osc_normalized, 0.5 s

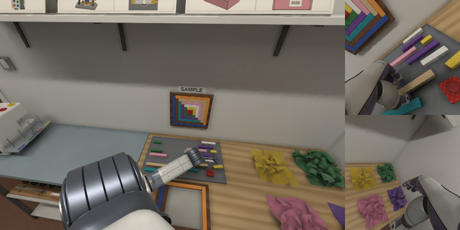R 595 35 522, 0 0 -100, 100 0 0, 96, tips 15 -12 123, 21 106 124, 4 106 125, -13 107 122, -28 104 102. L 470 465 24, 2 4 -100, -60 -80 -4, 13, tips 15 -27 125, 15 -67 125, 7 -44 74, -10 -40 66, -22 -39 60. Base. Camera 96 75 739, 42 70 -58, 86 -52 0

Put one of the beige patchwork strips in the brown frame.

[0.000, 0.000, 0.000, 0.000, 0.000, 0.000, -1.00, 0.000, 0.000, 0.000, 0.000, 0.000, 0.000, 0.000, 0.000, 0.000, 0.000, 0.000, 0.000, 0.000, 0.000, 0.000, 0.003, 0.000, -0.003, 0.000, 0.000, 0.000, 0.89, 0.001, -0.030, 0.003, 0.006, 0.024, 0.001, 0.000, 0.000, 0.000, 0.000, 0.000, 0.000, 0.000, 0.000, 0.000, 0.000, 0.000, 0.000]
